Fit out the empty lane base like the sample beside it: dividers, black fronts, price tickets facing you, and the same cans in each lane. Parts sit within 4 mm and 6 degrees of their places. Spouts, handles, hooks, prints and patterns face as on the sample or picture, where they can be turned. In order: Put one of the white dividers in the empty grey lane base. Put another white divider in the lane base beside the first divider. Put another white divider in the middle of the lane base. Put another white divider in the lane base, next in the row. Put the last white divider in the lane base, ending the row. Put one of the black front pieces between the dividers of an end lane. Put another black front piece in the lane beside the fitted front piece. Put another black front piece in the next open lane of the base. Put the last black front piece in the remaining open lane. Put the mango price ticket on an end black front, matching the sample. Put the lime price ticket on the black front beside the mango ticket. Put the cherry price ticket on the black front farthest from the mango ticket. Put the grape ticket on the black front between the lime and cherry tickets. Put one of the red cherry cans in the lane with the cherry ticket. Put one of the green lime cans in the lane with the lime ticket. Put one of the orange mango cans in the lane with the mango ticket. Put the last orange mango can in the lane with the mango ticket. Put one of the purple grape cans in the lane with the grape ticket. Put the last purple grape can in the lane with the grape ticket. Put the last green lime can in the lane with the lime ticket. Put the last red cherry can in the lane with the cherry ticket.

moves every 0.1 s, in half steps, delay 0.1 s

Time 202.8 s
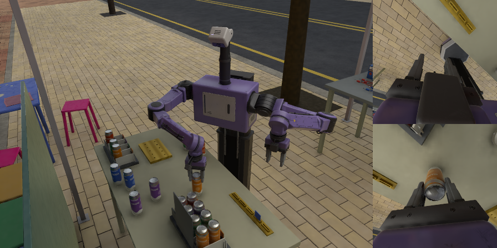C530 R499742535500600500403500523049e450678603 L588710521500600500418500558053e656684561

R500500500500500500492
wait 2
R500486500
R498468501
R497434503500498500500
R491402509500494500500
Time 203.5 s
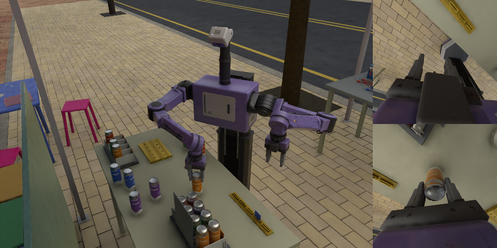C530 R499741535500600500403500523049e450677603 L588710521500600500418500558053e656684561

R472374521500484500500
R448360539500472500500
R416362562500456500500
R392374580500442500500
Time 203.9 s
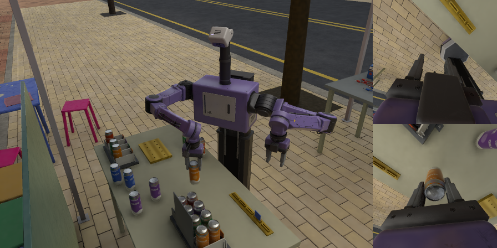C530 R495722537500600500401500516049e446667606 L588710520500600500418500558053e656684561

R373404593500432500500
R364434602502426499500
R360466603503424501500
R361484605503424501500e431496637
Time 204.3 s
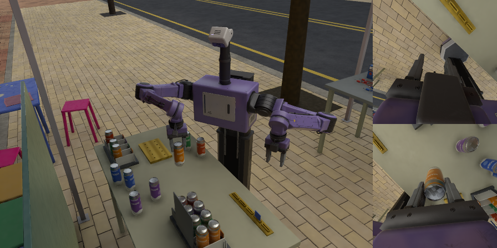C530 R476704552500600499402500480049e432656624 L588710521500600500418500558053e656684561

R360496603501424502500
R361500605503424501500
R360500603503424501500
R361500605503424501500
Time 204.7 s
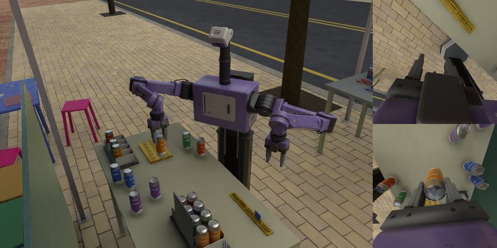C530 R452702569500600499420499440049e421656647 L588710521500600500418500558053e656684561

R360500603500422500500
R360500603500422500500
R360500603501422502500
R362500602503424501500
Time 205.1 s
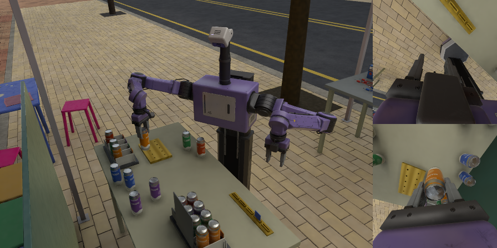C530 R429702586500600499454499411049e419658669 L588710521500600500418500558053e656684561

R370500597503428501500
R382502589503436501500
R407502571501448502500
R431502551501464502500
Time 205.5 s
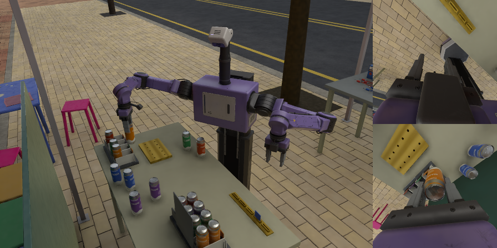C530 R407702602500600499494499400049e420664684 L588710521500600500418500558053e656684561

R460506529503478501500
R480510514
R495508504
hold
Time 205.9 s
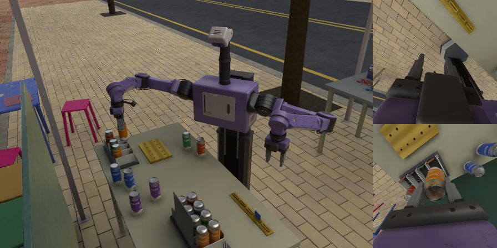C530 R398703609500600500511500401049e421666688 L588710521500600500418500558053e656684561

hold
R500500500
hold
hold
R500504500
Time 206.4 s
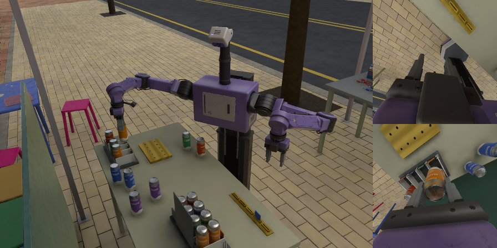C530 R398704609500600500511500401049e421666688 L588710521500600500418500558053e656684561

R501512502497498499500
R501532502
R501554502
R500576500
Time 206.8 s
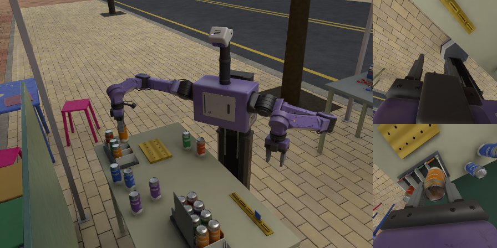C530 R398707609500600499512499401049e421667689 L588710521500600500418500558053e656684561

R500590500
R500598500
R501598502
R501592502
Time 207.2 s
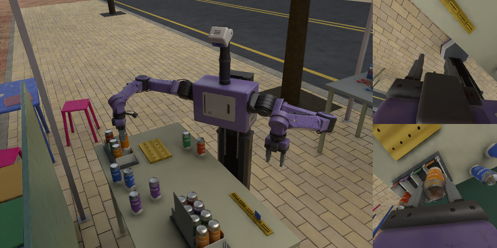C530 R398723609500600500512500401049e422671690 L588710521500600500418500558053e656684561

R500582500
R502562499
R502542499
R500520500
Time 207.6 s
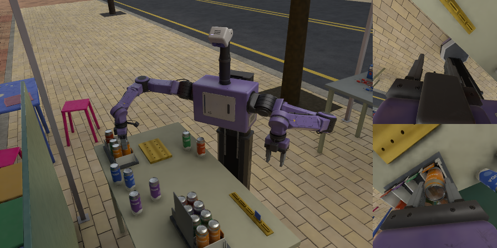C530 R398736609500600499512499401049e421672690 L588710521500600500418500558053e656684561

R501508502
hold
hold
R500502500
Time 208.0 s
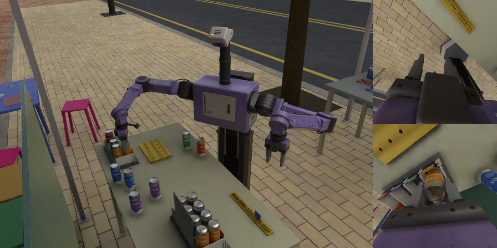C530 R398738609500600499512499401049e421673690 L588710521500600500418500558053e656684561

hold
hold
R500502500500500500510
R500502500500500500506
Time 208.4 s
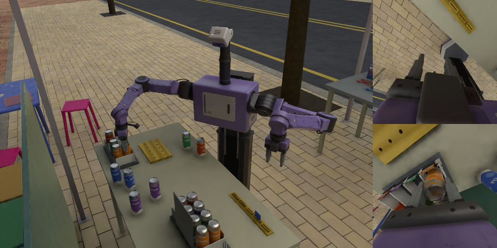C530 R398738609500600499512499401049e421673690 L588710521500600500418500558053e656684561

R500502500
hold
hold
hold
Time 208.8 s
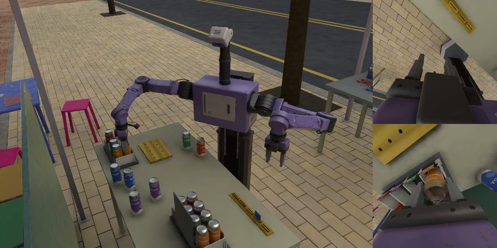C530 R398738609500600499512499401055e421673690 L588710521500600500418500558053e656684561

hold
R500486500
R500468500
R500442500
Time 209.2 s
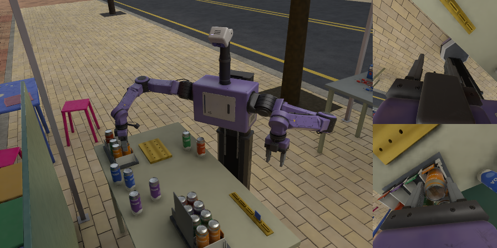C530 R398737609500600499512499401055e421673690 L588710521500600500418500558053e656684561

R500428500
R502434499
R504456494500498500517
R515478475502496499500
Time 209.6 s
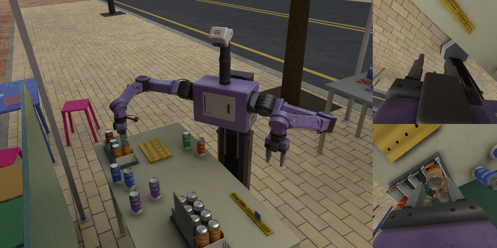C530 R398726609500600499512499401055e422672690 L588710521500600500418500558053e656684561

R529492452500490500500e487480457
R550500418500484500500e482472431
R568504388500478500500e480466404
R582504366500474500500
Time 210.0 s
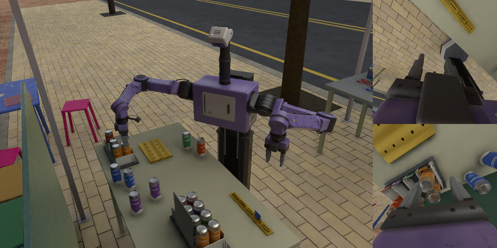C530 R404725600500600500518500402072e420668685 L588710521500600500418500558053e656684561

R590504356500472500500
R595504351500470500500
R596504349497470499500
R596504349497470499500
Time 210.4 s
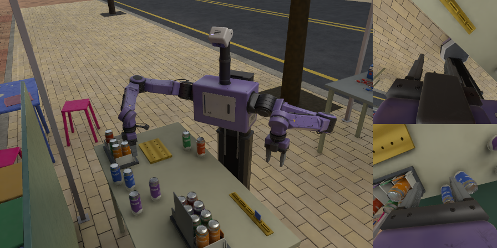C530 R418725576500600501534501406072e418662663 L588710521500600500418500558053e656684561

R593504348497470499500
R593504348498470501500
R592504350498470501500
R586504362498472501500
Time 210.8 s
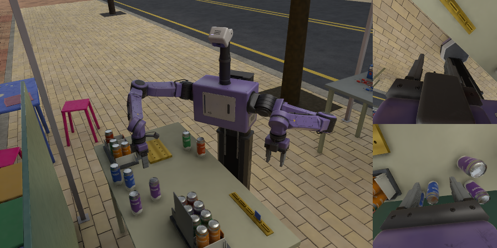C530 R434726551500600501550501413072e424659636 L588710521500600500418500558053e656684561

R576504377497476499500
R557504408497482499500
R539504436497488499500
R520502467498492501500
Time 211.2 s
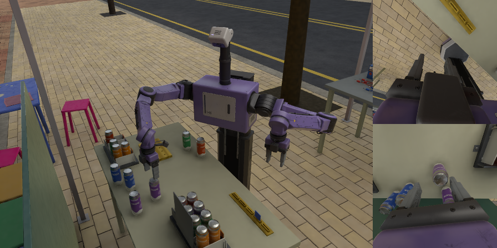C530 R445727532500600501560500420072e437661615 L588710520500600500418500558053e656684561

hold
hold
hold
R496508500500502500500
R494522501500504500500
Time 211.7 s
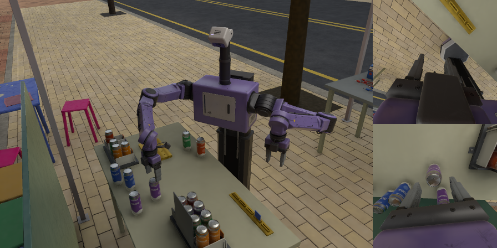C530 R448727528500600500563500422072e441662611 L588710521500600500418500558053e656684561

R494544501
R496562502
R498570501
R498564501
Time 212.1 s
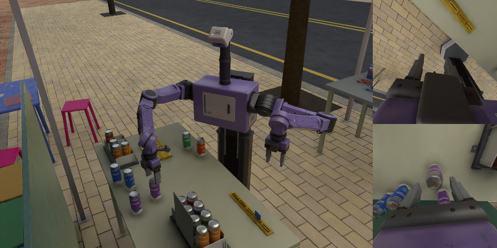C530 R447733528500600500562500421072e440665611 L588710521500600500418500558053e656684561

R500544500
hold
hold
R501500502500500500492
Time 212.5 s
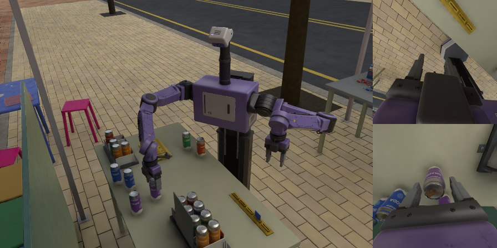C530 R447742528500600500562500421072e440669610 L588710521500600500418500558053e656684561

hold
R498500501500500500492
R500500500500500500492
R500500500500500500492
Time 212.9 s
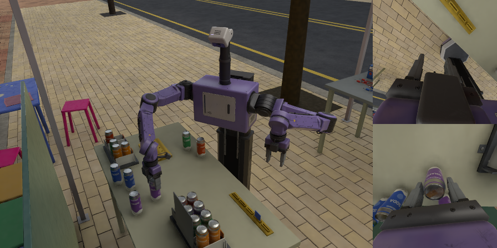C530 R447742528500600500562500421059e440669610 L588710521500600500418500558053e656684561

R500500500500500500492
R500500500500500500492
hold
hold
